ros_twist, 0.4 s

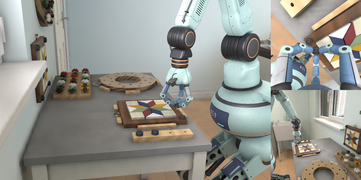R 286 116 63, -1 1 -100, 36 -93 -1, 18, tips 0 -17 132, 15 9 131, -15 9 132. Base. Camera 698 997 443, -26 -91 -32, -96 27 1

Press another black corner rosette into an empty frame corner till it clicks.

twist: {linear: {x: -0.042, y: -0.228, z: -0.002}, angular: {x: -0.01, y: -0.01, z: -0.23}}
gripper: {position: 0.004}
thumb: {thumb_x: 0.000, thumb_y: 0.000, thumb_z: 0.000}
index: {index_x: 0.000, index_y: 0.000, index_z: 0.000}
middle: {middle_x: 0.000, middle_y: 0.000, middle_z: 0.000}
cmd_vel: {linear: {x: 0.000, y: 0.000}, angular: {z: 0.000}}
